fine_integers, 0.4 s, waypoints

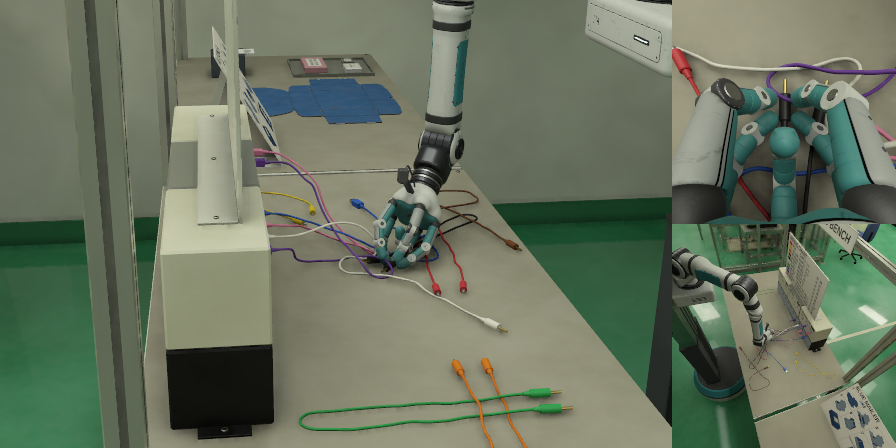R 471 -135 16, 45 61 -66, 16 -78 -61, 24, tips 0 -24 146, 23 -7 147, 9 12 147, 13 -17 93, -13 -4 147. Base. Camera 780 1543 716, -11 -93 -35, -99 12 0
47137,-13511,1577,-23749,57,-6430,2436,0,-2422,14640,2307,-733,14688,946,1162,14681,1270,-1715,9343,-1281,-448,14679,0,0,0

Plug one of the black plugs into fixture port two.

47359,-13357,1281,-23708,-27,-6302,630,0,-2436,14645,2302,-747,14691,-54,162,13881,1250,-1734,9368,21,130,13918,8,-14,1
